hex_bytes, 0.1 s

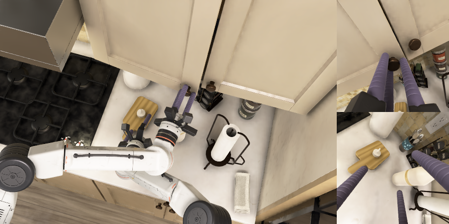R -29 1409 522, 25 59 77, 18 -81 56, 116. L 105 1064 526, 37 1 93, 90 26 -36, 32. Camera 1582, 4 92 39, 100 -4 0

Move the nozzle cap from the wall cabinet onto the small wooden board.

80080080080080080000080180588F8657E47FAFF1
